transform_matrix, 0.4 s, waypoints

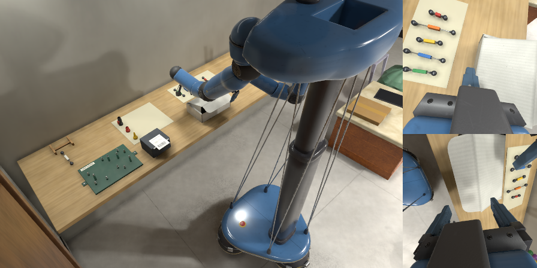R 444 -40 1039, 37 0 -93, 93 0 37, 94. L 646 18 988, 2 -58 -81, -100 -4 0, 0. Base. Camera -516 913 2049, 56 -44 -70, -65 -76 -4
right matrix: -0.001 0.930 0.367 0.444 1.000 0.003 -0.005 -0.040 -0.006 0.367 -0.930 1.039; gripper: 0.094
left matrix: 0.030 -0.999 0.020 0.646 -0.811 -0.037 -0.584 0.018 0.584 0.001 -0.812 0.988; gripper: 0.000
base: 0.000 0.000 0.000

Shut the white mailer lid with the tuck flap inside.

right matrix: 0.014 0.945 0.327 0.458 1.000 -0.013 -0.006 -0.038 -0.001 0.327 -0.945 1.006
left matrix: 0.016 -1.000 0.005 0.645 -0.806 -0.016 -0.591 0.016 0.591 0.005 -0.807 0.955
